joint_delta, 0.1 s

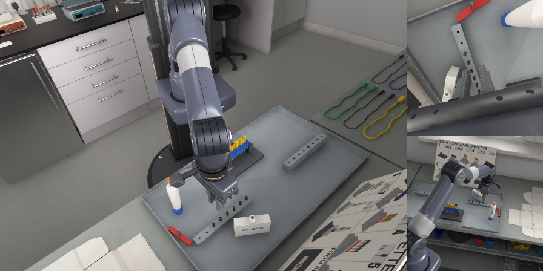R joints 15 55 53 0 73 -120, 632 -149 87, -1 1 -100, -97 -26 0, 20. Torso joints 429. Base. Camera 990 -292 669, -69 25 -68, 41 91 -8

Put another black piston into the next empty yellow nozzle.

R507544450495505495500
